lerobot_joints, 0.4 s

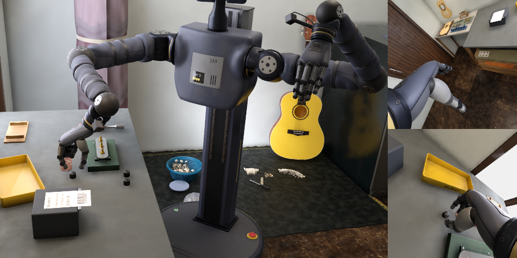R joints 87 28 -98 84 55 -96 115, 625 -196 43, 0 0 -100, 54 -84 0, 18, tips 15 23 125, 15 71 126, 6 43 74, -10 40 66, -22 39 60. L joints 18 92 30 118 97 -100 29, 374 410 346, 0 0 -100, -100 0 0, 96, tips 15 12 123, 21 -106 124, 4 -106 125, -13 -107 122, -28 -104 102. Torso joints 588. Camera 1607 669 740, -83 -39 -40, -45 89 6
{"right_j1.pos": 87.4, "right_j2.pos": 27.6, "right_j3.pos": -98.3, "right_j4.pos": 83.8, "right_j5.pos": 55.3, "right_j6.pos": -96.1, "right_j7.pos": 115.0, "right_grip.pos": 19, "right_thumb_x.pos": 15.3, "right_thumb_y.pos": 23.4, "right_thumb_z.pos": 124.5, "right_index_x.pos": 15.2, "right_index_y.pos": 70.5, "right_index_z.pos": 125.6, "right_middle_x.pos": 6.3, "right_middle_y.pos": 43.2, "right_middle_z.pos": 74.2, "right_ring_x.pos": -10.1, "right_ring_y.pos": 40.0, "right_ring_z.pos": 66.1, "right_little_x.pos": -21.5, "right_little_y.pos": 38.7, "right_little_z.pos": 59.8, "left_j1.pos": 18.3, "left_j2.pos": 91.5, "left_j3.pos": 30.3, "left_j4.pos": 117.5, "left_j5.pos": 96.7, "left_j6.pos": -99.5, "left_j7.pos": 28.7, "left_grip.pos": 100, "left_thumb_x.pos": 15.0, "left_thumb_y.pos": 12.0, "left_thumb_z.pos": 123.1, "left_index_x.pos": 21.1, "left_index_y.pos": -105.7, "left_index_z.pos": 124.2, "left_middle_x.pos": 4.0, "left_middle_y.pos": -106.2, "left_middle_z.pos": 125.3, "left_ring_x.pos": -12.6, "left_ring_y.pos": -106.9, "left_ring_z.pos": 121.5, "left_little_x.pos": -28.2, "left_little_y.pos": -104.4, "left_little_z.pos": 102.2, "t1.pos": 587.5}

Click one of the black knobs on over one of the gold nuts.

{"right_j1.pos": 85.2, "right_j2.pos": 27.4, "right_j3.pos": -98.8, "right_j4.pos": 82.5, "right_j5.pos": 53.6, "right_j6.pos": -94.2, "right_j7.pos": 115.4, "right_grip.pos": 19, "right_thumb_x.pos": 15.4, "right_thumb_y.pos": 23.3, "right_thumb_z.pos": 124.6, "right_index_x.pos": 15.6, "right_index_y.pos": 70.5, "right_index_z.pos": 125.1, "right_middle_x.pos": 5.7, "right_middle_y.pos": 43.3, "right_middle_z.pos": 74.7, "right_ring_x.pos": -10.1, "right_ring_y.pos": 40.0, "right_ring_z.pos": 66.9, "right_little_x.pos": -21.1, "right_little_y.pos": 38.4, "right_little_z.pos": 59.3, "left_j1.pos": 18.3, "left_j2.pos": 91.5, "left_j3.pos": 30.3, "left_j4.pos": 117.5, "left_j5.pos": 96.7, "left_j6.pos": -99.6, "left_j7.pos": 28.7, "left_grip.pos": 100, "left_thumb_x.pos": 15.0, "left_thumb_y.pos": 12.0, "left_thumb_z.pos": 123.1, "left_index_x.pos": 21.1, "left_index_y.pos": -105.7, "left_index_z.pos": 124.2, "left_middle_x.pos": 4.0, "left_middle_y.pos": -106.2, "left_middle_z.pos": 125.3, "left_ring_x.pos": -12.6, "left_ring_y.pos": -106.9, "left_ring_z.pos": 121.5, "left_little_x.pos": -28.2, "left_little_y.pos": -104.4, "left_little_z.pos": 102.2, "t1.pos": 587.5}
